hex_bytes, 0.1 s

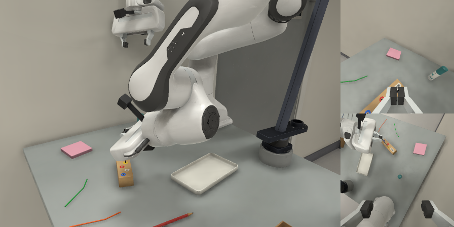R -115 132 975, -6 91 -42, -86 17 48, 80. L -116 341 700, -73 38 56, 50 -27 83, 2. Camera 476, 0 37 93, 100 -1 0

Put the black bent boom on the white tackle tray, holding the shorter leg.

80080080080080080000083380F7E8800800800FFF
